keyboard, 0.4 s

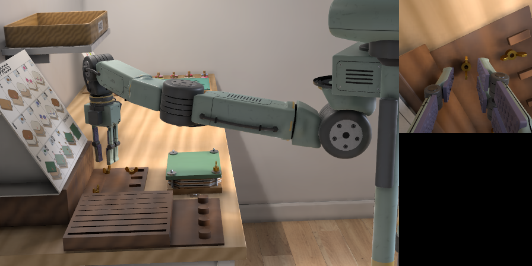R -277 537 1746, 0 100 0, 91 0 -41, 31. Base. Camera 587, -1 27 96, 100 3 0

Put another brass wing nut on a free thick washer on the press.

> f16 q1
